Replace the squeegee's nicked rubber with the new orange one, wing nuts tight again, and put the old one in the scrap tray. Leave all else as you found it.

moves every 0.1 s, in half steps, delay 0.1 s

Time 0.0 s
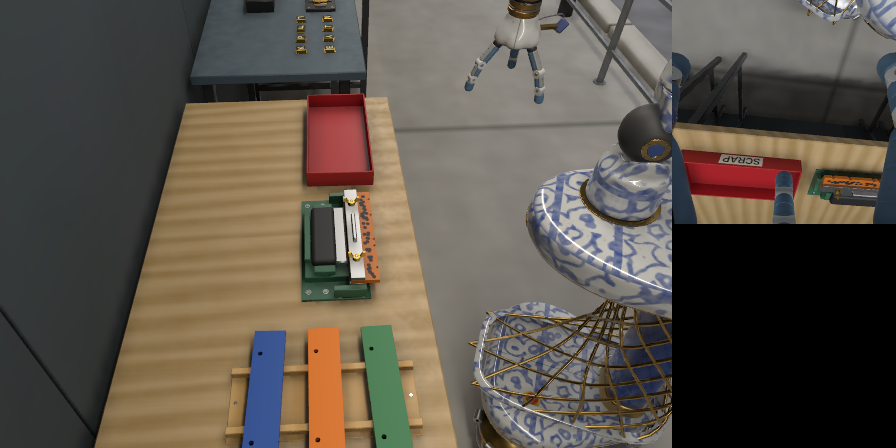C546 R588655506499600500464500407142t500418647i571541647m429541647e653571461

hold
R488506493500512500500t500506500i495497500m505497500
R469516486500528500500t500512500i490494500m510494500
R446526473500544500500t500511500i490494500m510494500
R429534467500552500500t500509499i491495499m509495499
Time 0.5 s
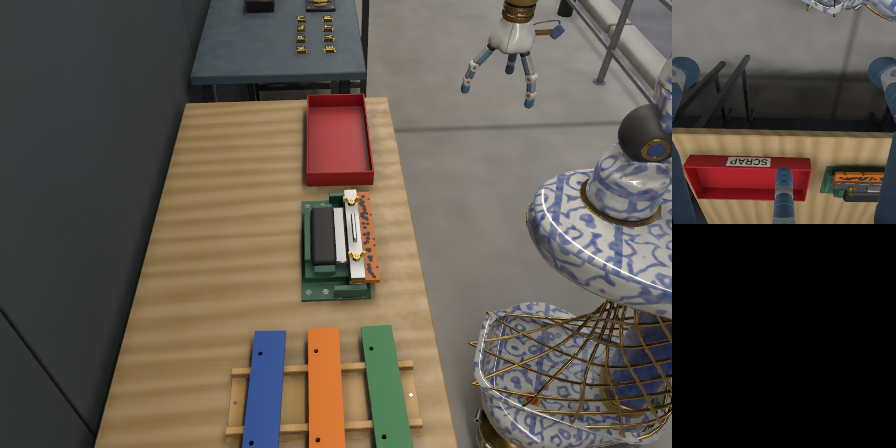C546 R584657504500600500452500412131t500427647i563537647m437537647e651571461

R421540462500558500500t500506500i491495500m509495500
R417542460502564501500t500505500i490495500m510495500
R417540460501566503500t500506500i490494500m510494500
R418540458501570503500t500507500i490494500m510494500
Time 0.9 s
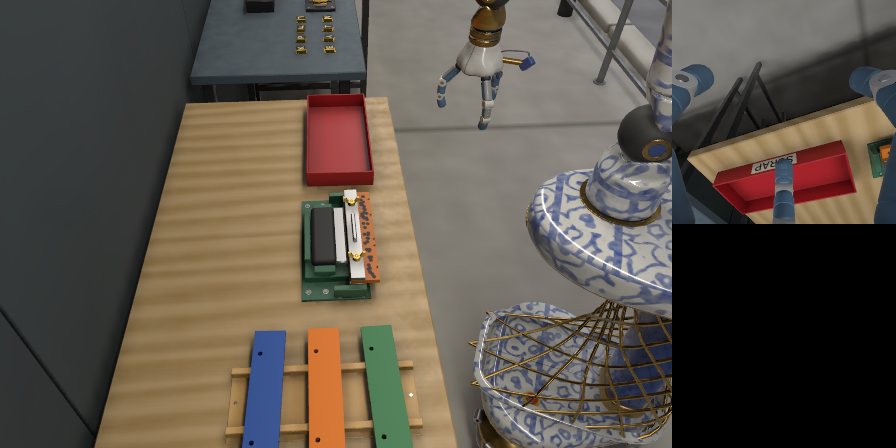C546 R568666495501600501420501440108t500435647i552530647m448530647e638572463

R415540459499570502500t500508500i490494500m510494500
R415538459499570502500t500508500i490494500m510494500
R415534459501570503500t500508500i490494500m510494500
R417530460501568503500t500508500i490494500m510494500
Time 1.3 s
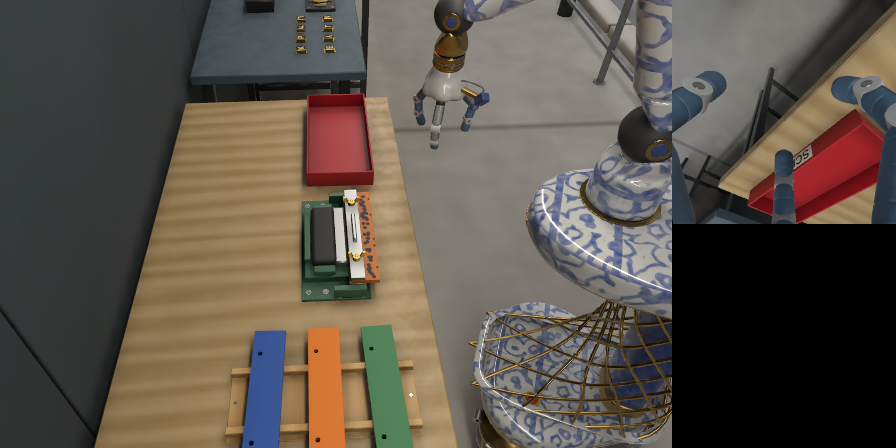C546 R550674487501600500401501487084t500445647i541523647m459523647e622575464

R426524465501566503500t500509500i489494500m511494500
R443518471499562502500t500510500i489494500m511494500
R464508483499556502500t500512500i489494500m511494500
R481504492501548503500t500512500i489494500m511494500
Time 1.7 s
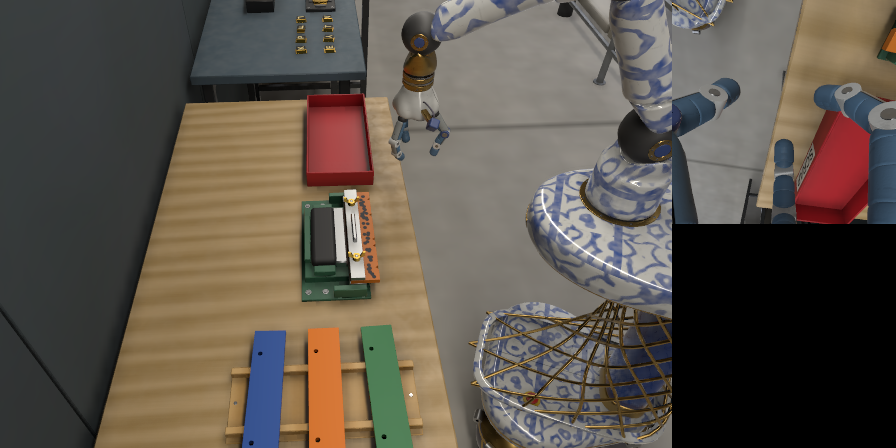C546 R537678480501600500405501532058t500456647i529517647m471517647e608580462

R493500496501534503500t500512500i489494500m511494500
Rt500513500i495497500m505497500
Rt500513500i495497500m505497500
R500500500500500500500t500512500
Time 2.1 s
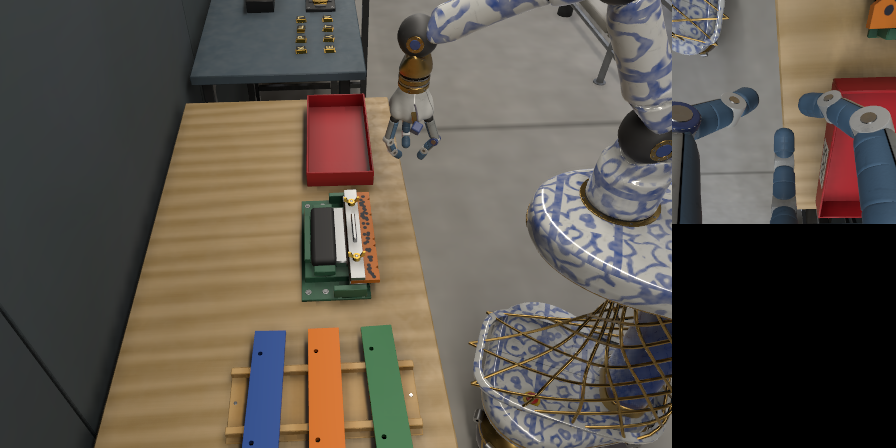C546 R535679479500600500414500551032t500471647i518511647m482511647e606581460

Rt500510496i484490492m516490492
Rt500502500i499499500m501499500
Rt500501500 B502504500
Ri507504503m493504503 B508514500
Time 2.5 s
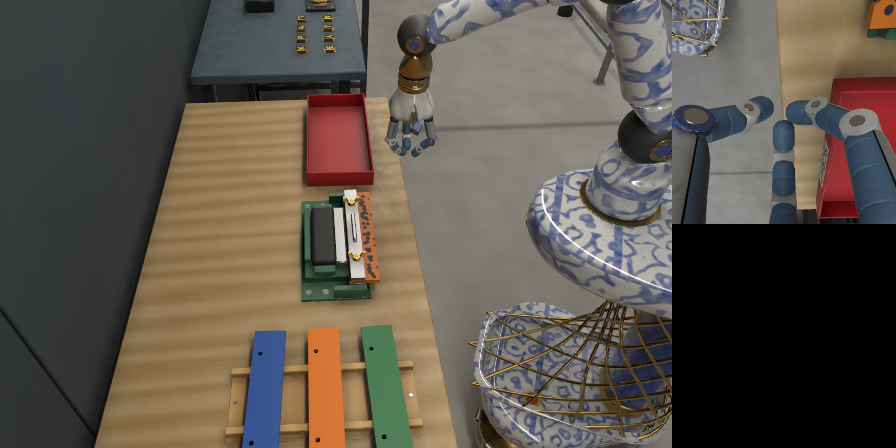C546 R535679479500600500414500551013t500481645i511506645m489506645e606581460

B517527500
B524539501
B528547501
B529550501
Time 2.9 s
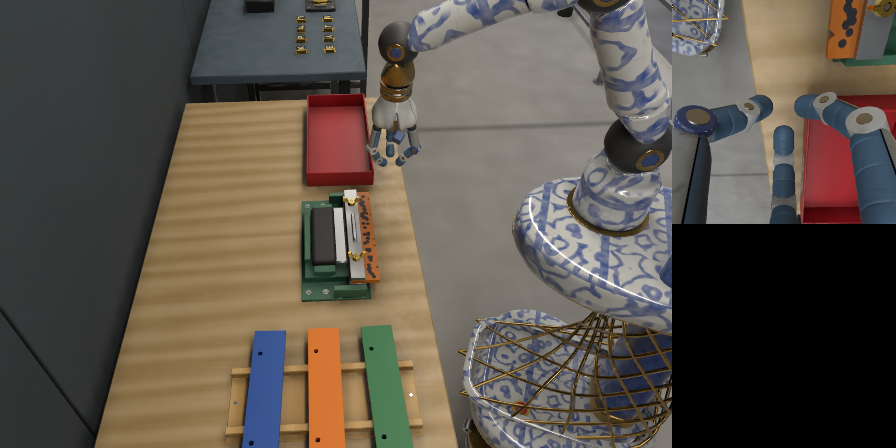C546 R524679470500600500414500551021t500481646i516509647m484509647e597581453

B528547501
B524540501
B518529500
B510516500
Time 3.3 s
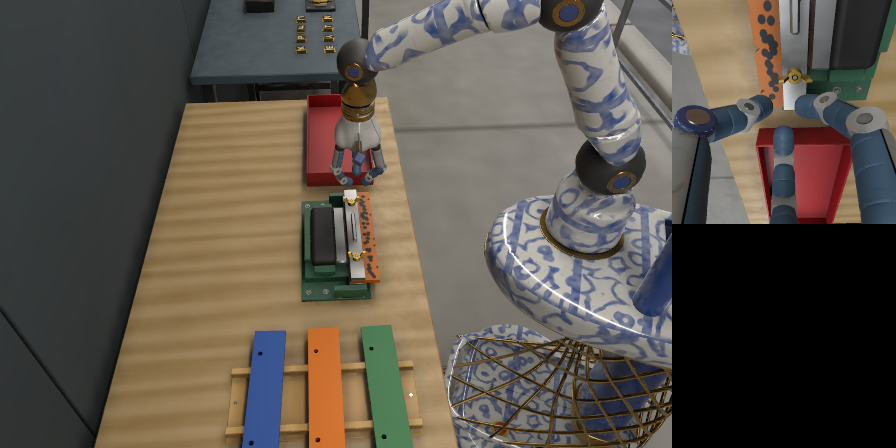C546 R507679456500600500414500550021t500481646i516509647m484509647e580581439

hold
hold
hold
hold
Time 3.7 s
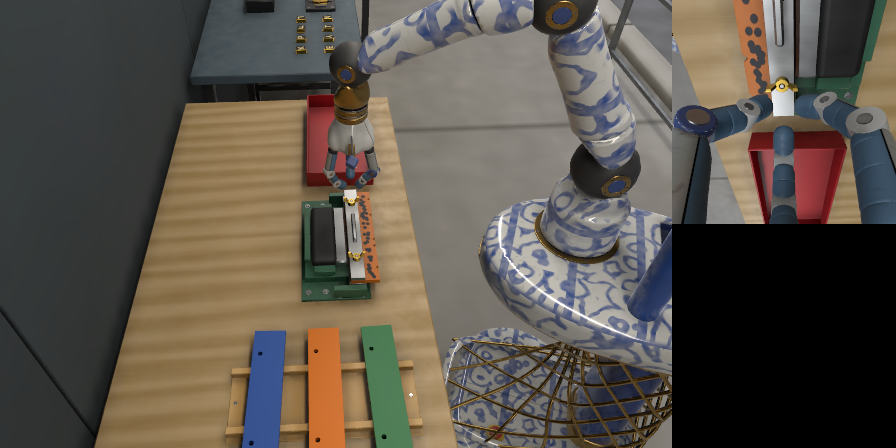C546 R505679455500600500414500550021t500481646i516509647m484509647e576581436

hold
hold
R495526493
R491550486
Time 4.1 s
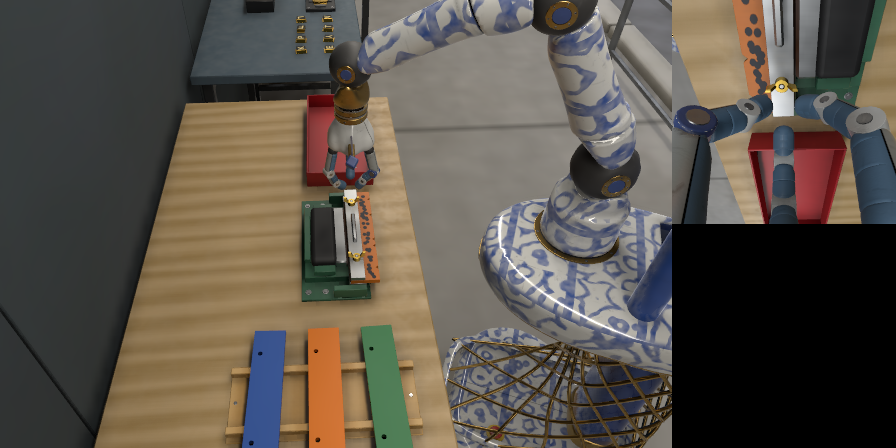C546 R505679455500600500414500550021t500481646i516509647m484509647e576581436

R492552489
R497536496
R500522500
R502516501500494500500
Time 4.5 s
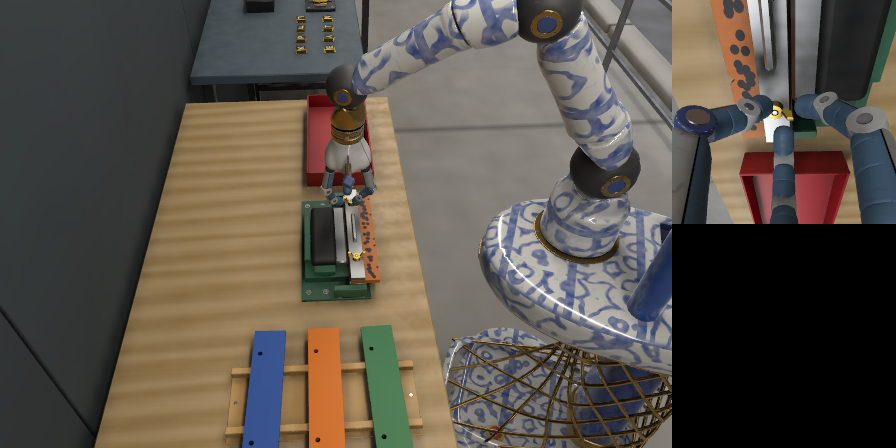C546 R503689453500600500414500550021t500481646i516509647m484509647e571584436

R504508497500456500500
R505502496500416500500
R507500495498394499500
R506500497498390499500
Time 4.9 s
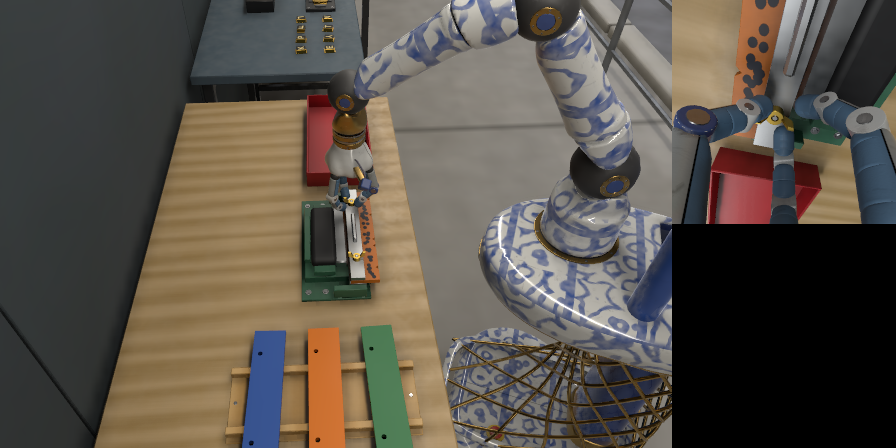C546 R504690452500600500401500513021t500481646i516509647m484509647e571584437

R508498498498388499500
R509498500500388500500
R508500502500388500500t500500501
R508500502500396500500
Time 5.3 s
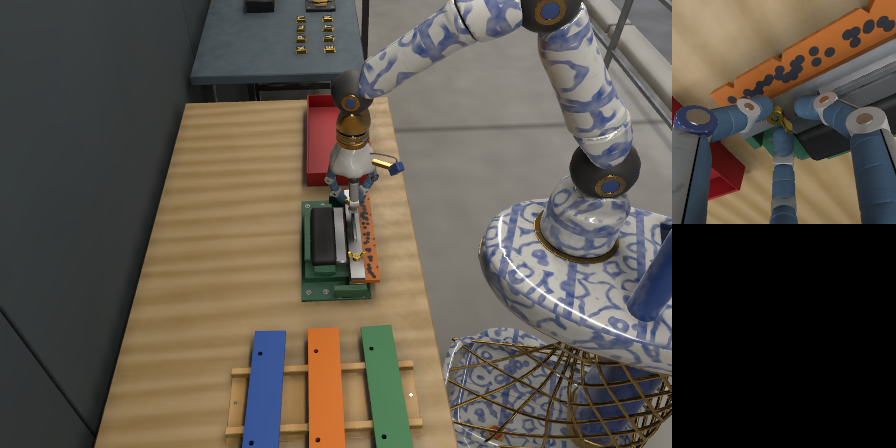C546 R506690452500600500422500438022t500481646i516509646m483509647e573583442

R505500503500434500500
R502500501500474500500
hold
hold
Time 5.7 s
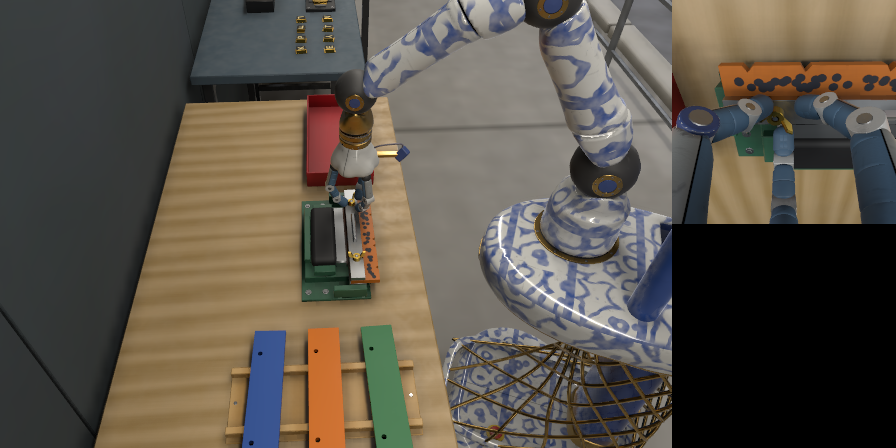C546 R507690452500600500453500412021t500481647i516509646m483509647e574583445

R504496502t500498500i502501500m499501500
R507494504t500491499i507504500m494504500
R512494502t500485499i511507500m488507500
R515494497t500489499
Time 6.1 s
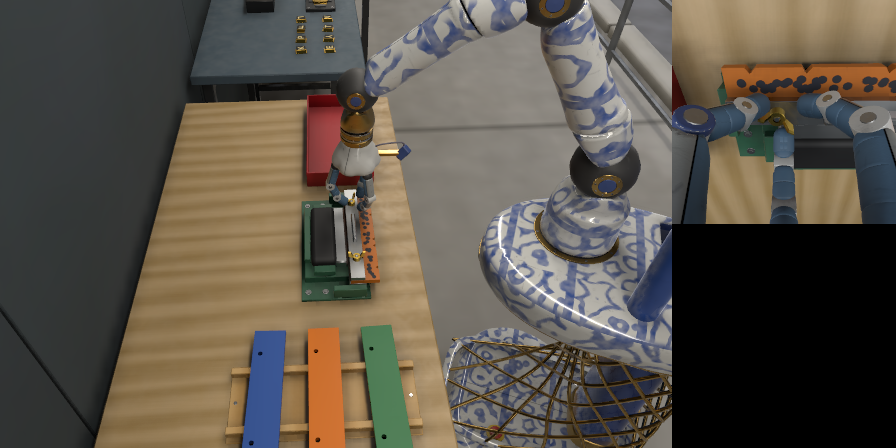C546 R508689453500600500452500412030t500476647i519511646m480511647e575582445

R519494490t500495500m494504500
R522496485
R531498485i501500500
R539500491
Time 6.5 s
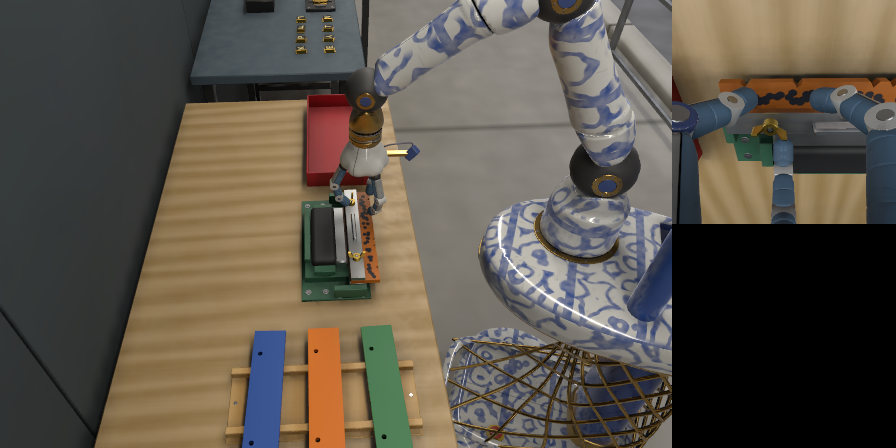C546 R512689451499600500452500412048t500468646i527516647m471516647e579580444

R539498512
R530498532m502499499
R508498545m502497499
R485500544m502497499
